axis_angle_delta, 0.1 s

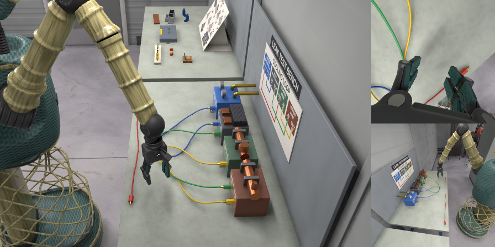R 533 -513 942, 1 -5 -100, -98 -18 0, 66. Base. Camera 336 -1465 1938, 25 75 -61, 95 -30 1

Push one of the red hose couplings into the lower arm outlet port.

position: -3.9 -0.5 -0.6; rotation: 0.01 0.03 -1.00 9.2
base: 0.0 0.0 0.0
